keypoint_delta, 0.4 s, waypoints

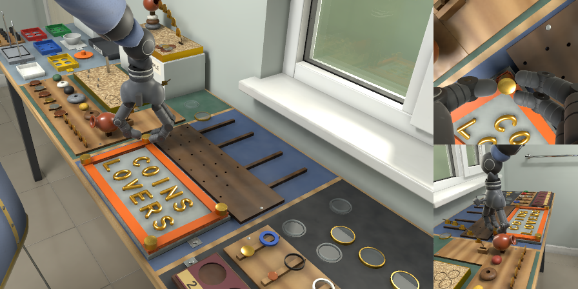R -177 604 946, -1 100 0, 100 1 -5, 22, tips 0 -23 158, 15 22 160, -15 22 160. Base. Camera 623, 1 55 84, 100 -2 0

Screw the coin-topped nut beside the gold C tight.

R501500500509501507490501494t500500500i500492499m500492500 B500500500
